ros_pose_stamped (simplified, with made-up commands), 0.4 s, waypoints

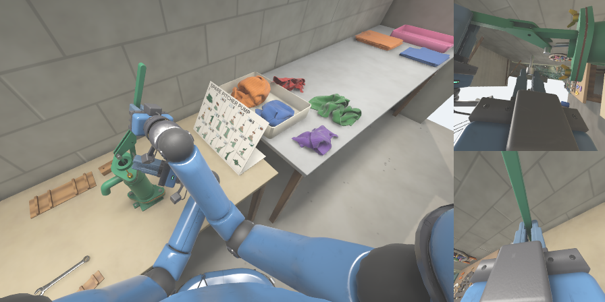R 561 200 448, 80 58 -15, 46 -75 -47, 13. L 454 218 339, 16 90 41, -23 43 -87, 14. Base. Camera 108 -9 786, 63 -7 -78, -11 -99 0
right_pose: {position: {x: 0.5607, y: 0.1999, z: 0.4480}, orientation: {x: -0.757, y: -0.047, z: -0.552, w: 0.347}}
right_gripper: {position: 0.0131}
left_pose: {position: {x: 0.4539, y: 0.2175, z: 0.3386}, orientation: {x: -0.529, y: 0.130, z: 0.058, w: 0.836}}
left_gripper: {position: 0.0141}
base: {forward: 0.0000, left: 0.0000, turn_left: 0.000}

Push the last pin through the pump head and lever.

right_pose: {position: {x: 0.5595, y: 0.2000, z: 0.4497}, orientation: {x: -0.755, y: -0.047, z: -0.553, w: 0.349}}
right_gripper: {position: 0.0000}
left_pose: {position: {x: 0.4740, y: 0.2148, z: 0.3480}, orientation: {x: -0.527, y: 0.127, z: 0.068, w: 0.838}}
left_gripper: {position: 0.0095}
base: {forward: -0.0001, left: 0.0000, turn_left: 0.000}
